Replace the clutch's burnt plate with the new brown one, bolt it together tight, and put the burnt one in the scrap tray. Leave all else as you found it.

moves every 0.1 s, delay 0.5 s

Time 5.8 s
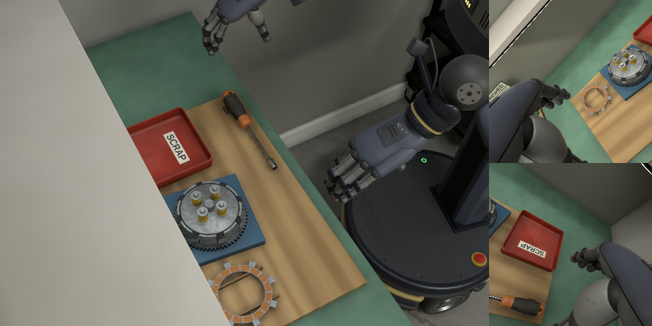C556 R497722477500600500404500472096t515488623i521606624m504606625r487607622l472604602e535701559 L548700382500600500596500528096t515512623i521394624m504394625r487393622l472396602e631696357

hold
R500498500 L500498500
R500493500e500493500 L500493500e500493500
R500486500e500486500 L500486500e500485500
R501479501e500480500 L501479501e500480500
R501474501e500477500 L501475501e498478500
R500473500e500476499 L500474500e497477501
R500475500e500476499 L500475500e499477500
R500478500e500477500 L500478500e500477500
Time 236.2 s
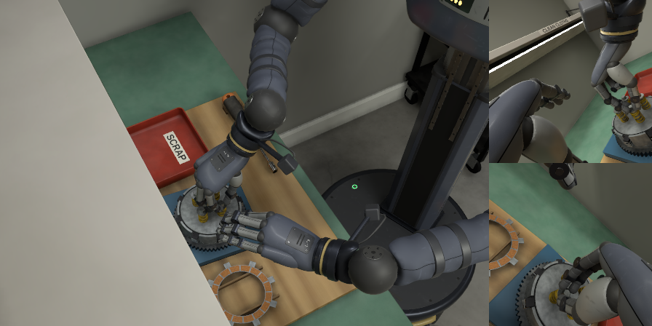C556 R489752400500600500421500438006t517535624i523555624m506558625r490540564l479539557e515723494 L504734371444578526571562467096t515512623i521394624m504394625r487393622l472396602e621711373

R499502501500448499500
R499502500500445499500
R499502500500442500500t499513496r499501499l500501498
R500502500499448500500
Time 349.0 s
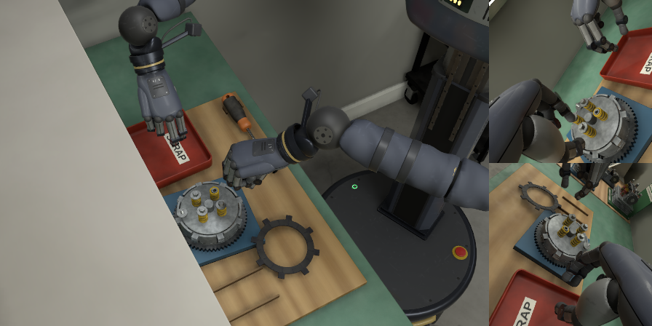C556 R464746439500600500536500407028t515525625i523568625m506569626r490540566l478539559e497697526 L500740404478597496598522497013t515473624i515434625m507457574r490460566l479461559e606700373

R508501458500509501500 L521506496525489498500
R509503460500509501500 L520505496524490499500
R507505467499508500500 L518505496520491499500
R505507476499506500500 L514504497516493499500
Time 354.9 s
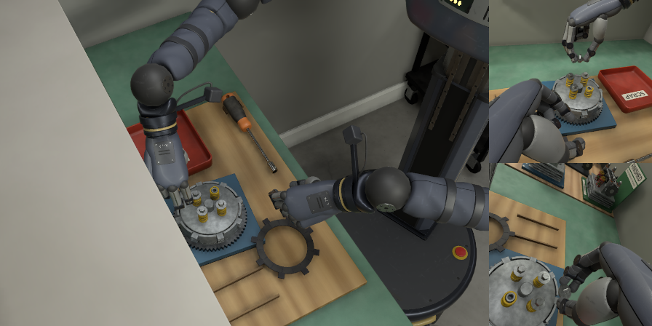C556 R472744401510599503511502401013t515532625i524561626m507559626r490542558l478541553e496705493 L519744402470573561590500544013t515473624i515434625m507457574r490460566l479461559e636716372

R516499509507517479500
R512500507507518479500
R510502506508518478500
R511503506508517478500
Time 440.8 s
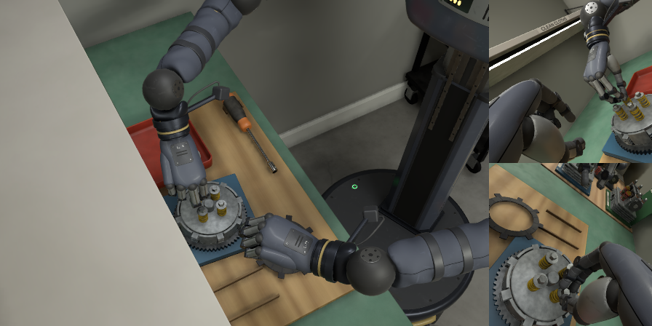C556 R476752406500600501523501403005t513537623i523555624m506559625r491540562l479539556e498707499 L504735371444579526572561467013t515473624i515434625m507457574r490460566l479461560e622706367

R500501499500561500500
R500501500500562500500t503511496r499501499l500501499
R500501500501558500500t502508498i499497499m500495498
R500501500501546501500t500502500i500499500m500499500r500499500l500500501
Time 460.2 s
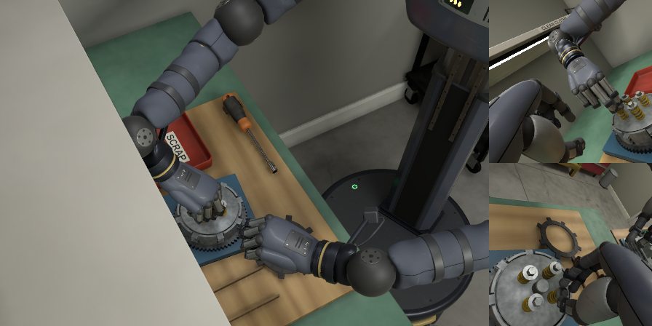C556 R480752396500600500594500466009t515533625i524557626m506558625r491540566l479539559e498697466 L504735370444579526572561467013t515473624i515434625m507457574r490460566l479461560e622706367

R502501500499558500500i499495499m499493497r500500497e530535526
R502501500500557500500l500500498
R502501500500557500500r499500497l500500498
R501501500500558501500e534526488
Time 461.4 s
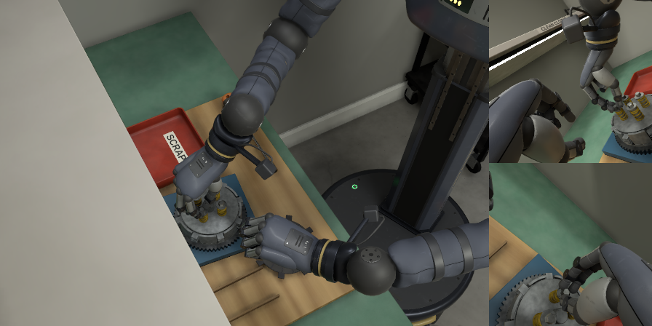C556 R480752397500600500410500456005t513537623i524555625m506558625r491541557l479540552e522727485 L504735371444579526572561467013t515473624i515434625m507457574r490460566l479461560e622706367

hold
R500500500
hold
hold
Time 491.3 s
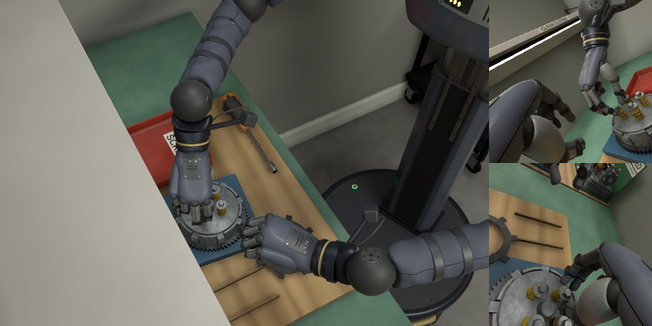C556 R480752397499600501508501400016t514531624i524562625m506563625r490541563l478540557e500711496 L504735371444579526572561467013t515473624i515434625m507457574r490460566l479461560e622706367

R500501500500467500500t500504500i500495500m500495500
R500501501501493500500t500501500i500499500m500499500
R500501500501518501500t500505499i499498499m500499499r500500499l500500499
R500503501500540501500t500510497i499496498m500497498r500500497l500500497e496520546
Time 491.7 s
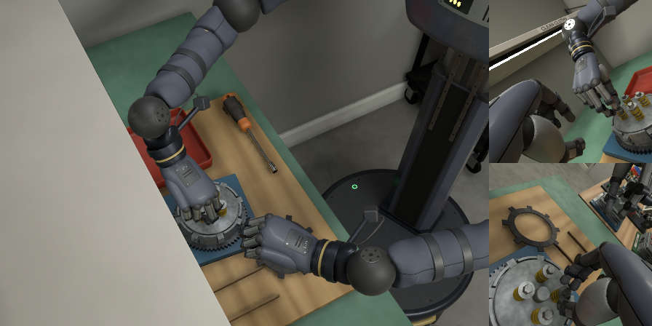C556 R480752397500600500575500434016t514531624i524562625m506562625r490541565l478540558e496703482 L504735371444579526572561467013t515473624i515434625m507457574r490460566l479461560e622706367

R500502501500553500500t501513495i499495498m499495497
R501501501500556500500t502512496r500500497l501500497e505524555
R501502501500554500500t503512496i499496499m499493497r500500497l501501498
R500502500499552500500t504509497l501501498
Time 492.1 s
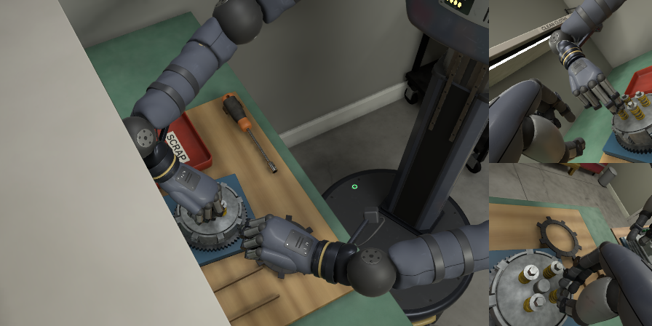C556 R480753397500600500592500461009t515533624i524558625m506558625r490540566l479539560e497696467 L504735370444579526572562467013t515473624i515434625m507457574r490460566l479461560e622706367

R500502500499550500500t506510497m500492497r500500497l500500498e513517525
R500501500500550501500
R501502500500553500500t508510497i499496498r500500497l500500498
R501502500500555501500
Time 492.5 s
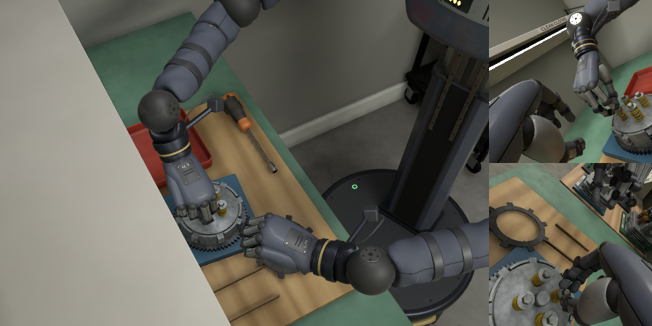C556 R480753397500600501543501410005t512537623i524555624m506559625r491540562l479539556e497705487 L504735371444579526572561467013t515473624i515434625m507457574r490460566l479461560e622706367

R501502500500558501500t507510497m500493497r499501498l500501498
R501502500500561501500
R501502500500562500500
R501502500501561500500r500502499l500501499
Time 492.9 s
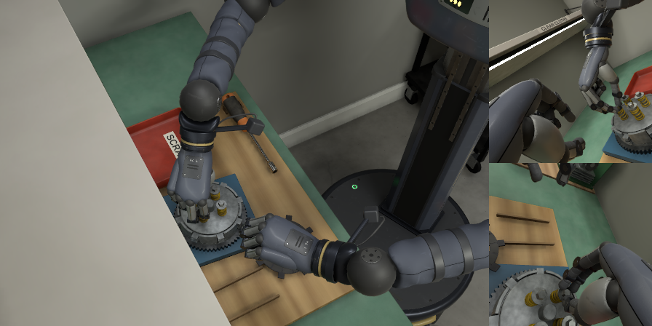C556 R480753397500600501472501404004t509537623i524554624m506559625r491540559l479540554e501712497 L504735371444579526572561467013t515473624i515434625m507457574r490460566l479461560e622706367

R502501500501551500500
R503501499501537501500
R502501499501520501500
R502501499501508500500
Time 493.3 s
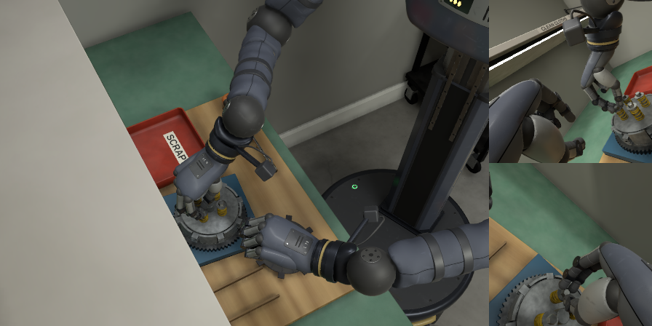C556 R480753397500600499410500457002t509539622i524555624m507558625r490541557l478541552e513722488 L504735371444579526572561467013t515473624i515434625m507457574r490460566l479461560e622706367

hold
hold
R500500499
hold
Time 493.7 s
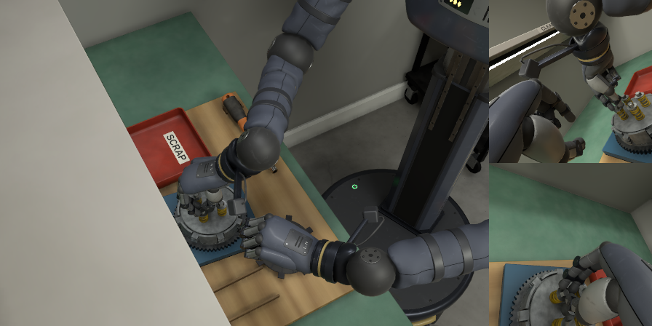C556 R480753397500600500402500520000t507541621i524555624m507558625r490542556l478542551e523724470 L504735371444579526572561467013t515473624i515434625m507457574r490460566l479461560e622706367

hold
hold
R500500500
hold
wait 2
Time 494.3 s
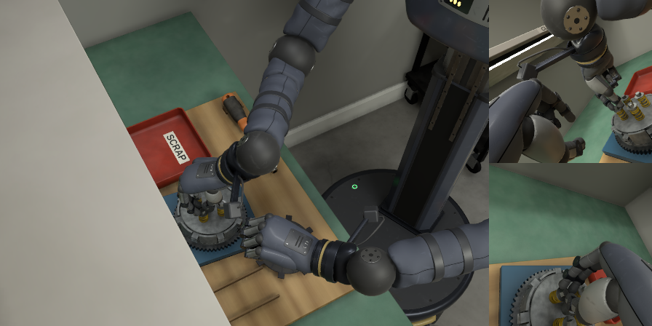C556 R480753397500600500403500523000t507541621i524555624m507557625r490542556l478542551e524723468 L504735371444579526572561467013t515473624i515434625m507457574r490460566l479461560e622706367

hold
R501500499t509505499i499497500m499496498
R502501498t508499501i499502500m499500499r500498502l501499503
Rt508492503i500507501m500505500r500498507l501497505
Rt507489503i501509501m500507501r500498509l500498504
Rt508488503i500509502l500499503
Ri500506501r500501503l500500502
Rt501498500i500501500r500501501
Rt499501500r500500501l500500502
R500498501
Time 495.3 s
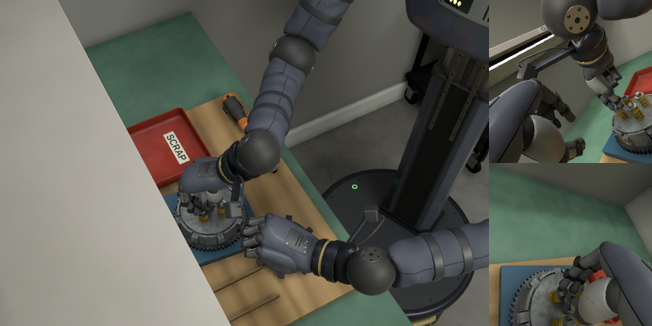C556 R480753397500600500403500523003t508539622i523557624m506558624r490540559l479540554e524723468 L504735371444579526572561467013t515473624i515434625m507457574r490460566l479461560e622706367

R500497500l500500502
R501494500500497500500
R501490500500492500500
R502491502500480500500l501500500
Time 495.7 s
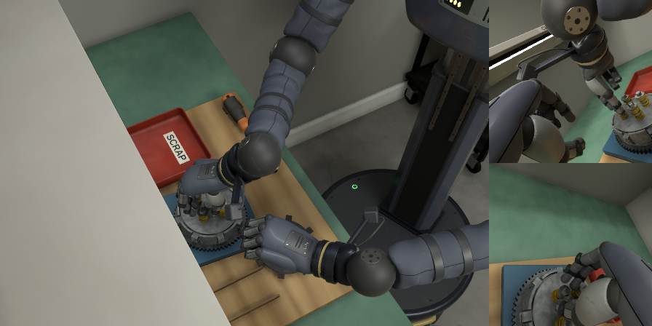C556 R480753397500600500403500523021t516528625i524565626m506564626r490540565l478539557e524723467 L504735371444579526572561467013t515473624i515434625m507457574r490460566l479461560e622706367

R504495503500463500500
R506499503500451500500e479502548
R506499503499447500500e475495550
R505500503499446499500
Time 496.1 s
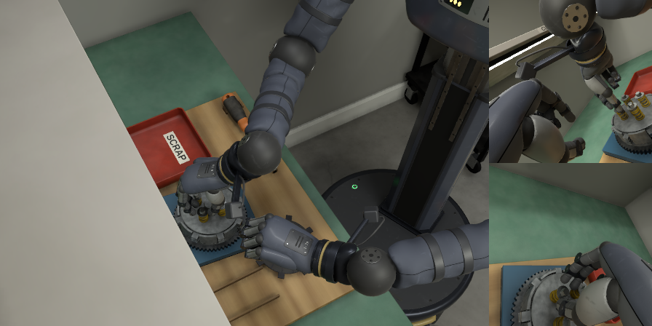C556 R480752397500600500402500522019t515530625i524564625m506564626r490540566l478539559e524723468 L504735371444579526572561467013t515473624i515434625m507457574r490460566l479461560e622706367

R506500502500446499500
R506500502500446500500
R506500502499446500500
R505500503499447499500
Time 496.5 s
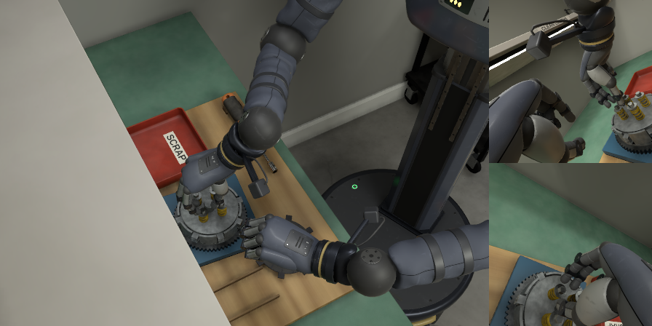C556 R482749397500600501403500474019t515530625i524564625m506564626r490540566l479539559e518724480 L504735371444579526571562467013t515473624i515434625m507457574r490460566l479461560e622706367

R505499503499447499500
R505499502499447499500
R505499501500447499500
R505499501500447499500
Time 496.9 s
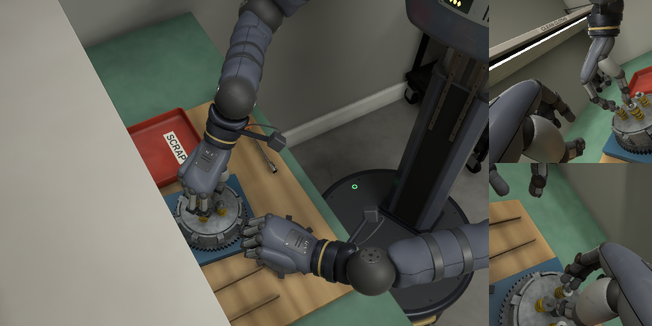C556 R484749398499600501450501413019t515530625i524564625m506564626r490540566l479539559e507718497 L504735371444579526572561467013t515473624i515434625m507457574r490460566l479461560e622706367

R506499501500447499500
R505502501500457499500
R503508501500475499500
R501509501500489500500t500506500i500495500m500494500
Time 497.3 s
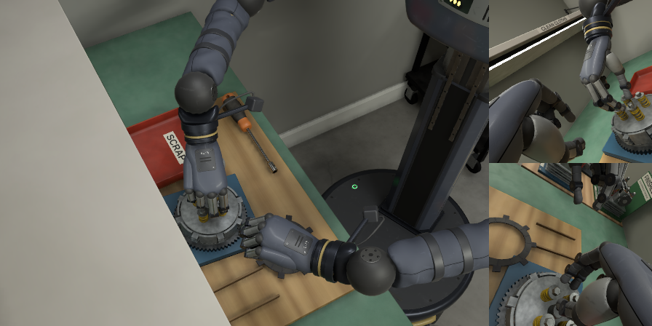C556 R487749400499600501525501403019t515530625i524564625m506564626r490540566l479539559e498708498 L504735371444579526572561467013t515473624i515434625m507457574r490460566l479461560e622706367

R500505501
Rt500501500i500495500m500494500
Rt500503499i500499500m500499499
Rt501508497i499498499m500497498r500500499
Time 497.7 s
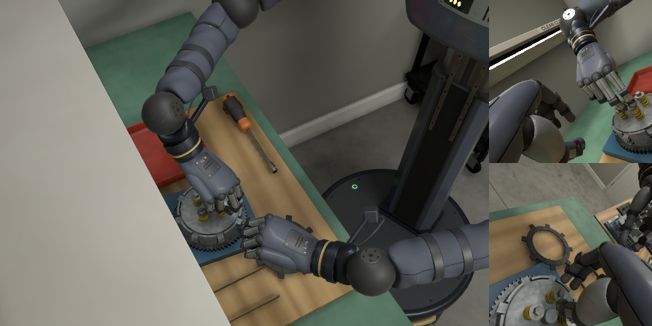C556 R489749400500600500583500444019t515530625i524564625m506564626r490540566l479539559e496703483 L504735371444579526572561467013t515473624i515434625m507457574r490460566l479461560e622706367

Rt501510497i499498499r500500497l500500498
R500501500500513500500
R501501500500537500500i500498499m500497499r500500497l500500497
R501501501500553500500t501509498m500497499r500500497
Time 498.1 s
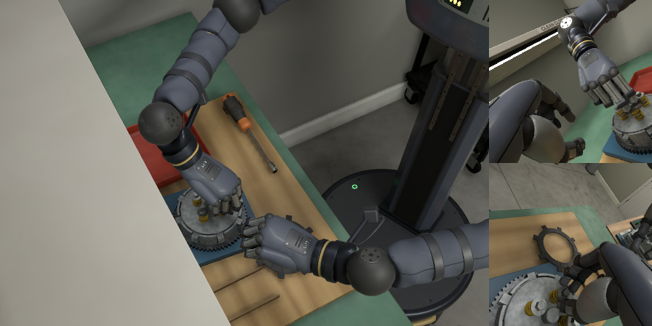C556 R489752400500600500588500453012t515533625i524560625m506559626r490540566l479539559e496703480 L504735371444579526572561467013t515473624i515434625m507457574r490460566l479461560e622706367

R501501501500556500500t501510497i499497499m500496498r500500497l500500498e513521543
R501502500499554500500t502511497m500495498r500500497l501501498
R501502500499554500500i499497499l501501498
R501502500500554500500t502512496m500493497r500501498l500501498e522522512
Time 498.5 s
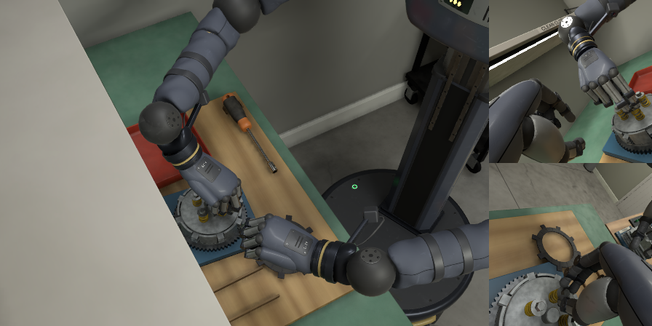C556 R489752400500600500585500447008t515535624i523558625m506558625r490540564l479539558e496703482 L504735371444579526572561467013t515473624i515434625m507457574r490460566l479461560e622706367

R501502499500556500500
R501502499500559500500t502512496i499496499r500501498l500501498
R501502499500562500500
R501502499500562500500
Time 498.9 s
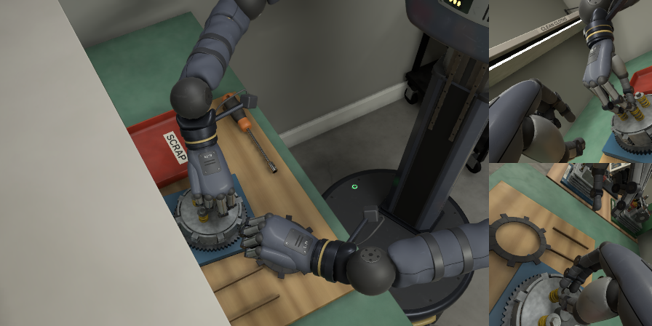C556 R489752400500600501524501403006t514537624i523557624m506559625r490540561l479539555e500711499 L504735371444579526572561467013t515473624i515434625m507457574r490460566l479461560e622706367

R500502500500562500500r499501499l500501499
R500502500500561500500t502510497i500497499m500494498
R500502500500550500500t501504499i500499500m500498499r500500499
R501501500501535500500t500499500i500501500m500501500r501499501l500499501
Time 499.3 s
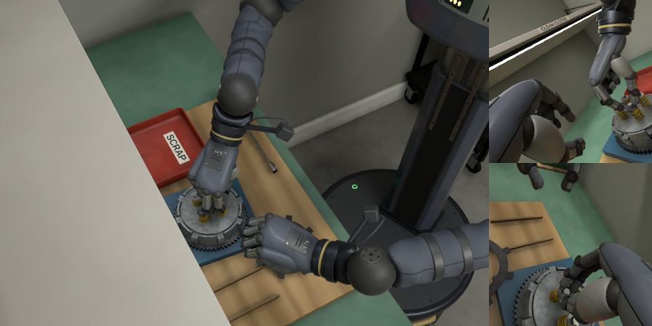C556 R489752401500600501446500416006t514537624i523557624m506559625r490541559l479541553e511721499 L504735371444579526572561467013t515473624i515434625m507457574r490460566l479461560e622706367

R500500500501510500500t500498500i500502500m500502500
R500499500500485500500t500496500i500503500m500503500e491500514
R500499501500462500500t500497500i500503500
R499499501500448500500i500501500
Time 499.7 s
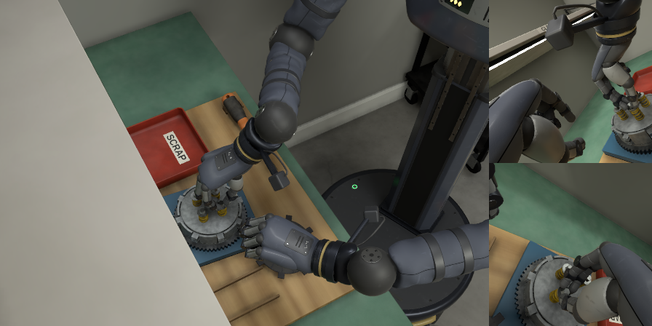C556 R489752400501600499401500489006t514537624i523557624m506559625r490542557l478542551e526729480 L504735371444579526572561467013t515473624i515434625m507457574r490460566l479461560e622706367

R499499501500441500500t501498501i500501501r499499502l500500502e467491552
R500499500499439500500i500502501r499501504
R501499500499439499500t501498501r499501505l501498505
R500499500499439499500t500499500r500500504
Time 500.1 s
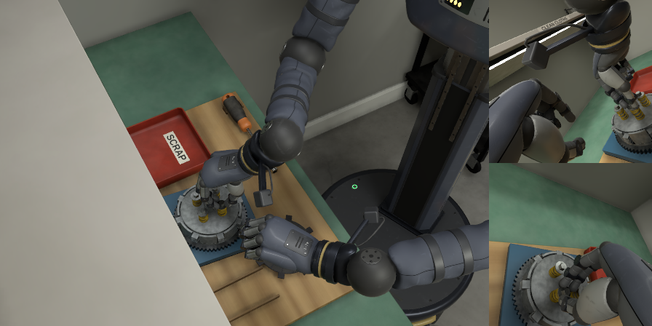C556 R489752400500600500400500507010t514535624i523559624m506561625r491541558l478541552e529728474 L504735370444579526572562467013t515473624i515434625m507457574r490460566l479461560e622706367

R499498500499442499500r500499503l501499504
R499498499499445499500r500500502l500500502
R499498499498447499500r500500502
R499499499498447499500r500500501
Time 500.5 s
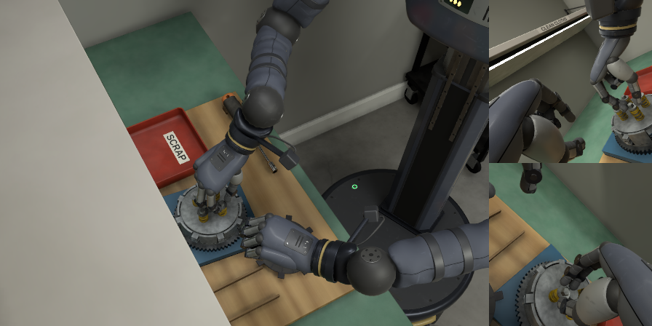C556 R489752401500600501426501432015t515532624i523561625m507563626r490540560l478541554e516725494 L504735371444579526572561467013t515473624i515434625m507457574r490460566l479461560e622706367

R499499499499446499500
R500499499500443499500i500501500
R500499499499445500500t500506500i500495500m500494500l500500501
R500500499499456500500
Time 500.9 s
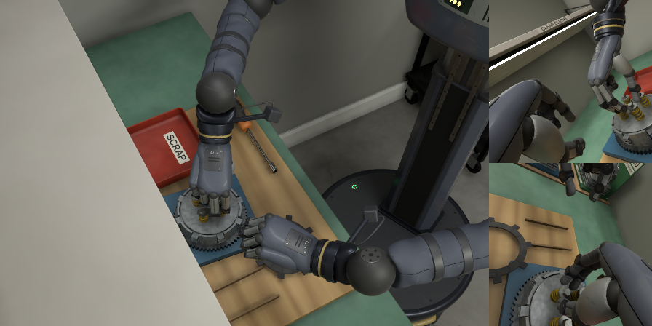C556 R489752401500600502502502400016t515531625i523562625m507563626r490540565l479539559e502713501 L504735371444579526572561467013t515473624i515434625m507457574r490460566l479461560e622706367

R501501500500475500500i500495500m500494500
R501501500500500500500t500505499m500497499
R500502500500524500500t500511497i500496499m499496498r500500499l501500498
R500503501501545500500t500513496i499496498m499496497r500500497
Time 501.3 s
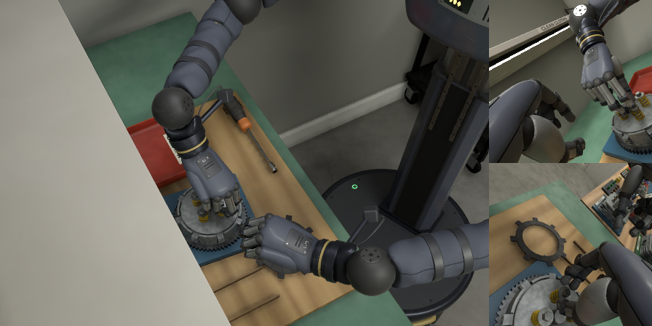C556 R489752401500600501573501431016t515531625i523562625m507563626r490540566l479539559e497705487 L504735371444579526572561467013t515473624i515434625m507457574r490460566l479461560e622706367

R500502501501556500500t501514495i499495498m499494497l501500497
R501502501500557500500t502514495m500493497r500500497
R501502500499555501500t502514495i499495498m500492497r500500497l501500497e512516538
R501502500500554500500t502515495i499494498m500491496
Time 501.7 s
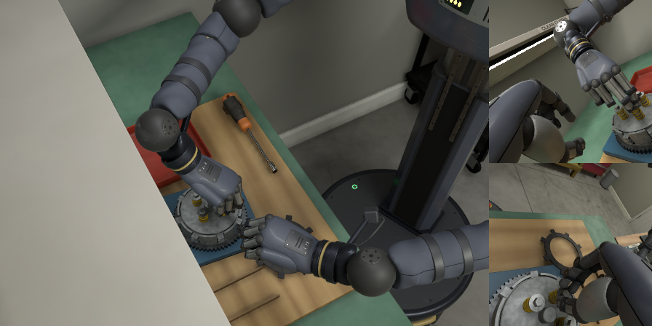C556 R489752400500600500593500463009t516533625i523557626m507557626r490540566l478539560e496702477 L504735371444579526572561467013t515473624i515434625m507457574r490460566l479461560e622706367

R501502500500553500500r500500497l500500498
R501502500500554500500l500500498e524525503
R501502500499556500500i499495498r500501497l500500498
R501502500499559500500
